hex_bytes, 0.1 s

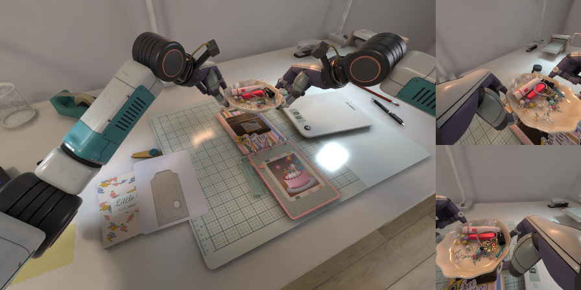R 156 321 477, -57 82 2, 3 0 100, 30, tips 13 14 121, 15 82 123, 7 35 83, -8 31 75, -18 32 67. L 21 320 481, 58 82 -2, -2 0 -100, 19, tips 13 -20 122, 15 -75 123, 7 -35 83, -8 -30 75, -18 -32 67. Camera 1161, 0 73 69, 100 0 0

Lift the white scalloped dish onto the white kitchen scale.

70C821756800800800AAE8008008008008008008008008008008008008008008008EE7D68A77F47FC804D368008008008008008008008008008008008007FC80280C
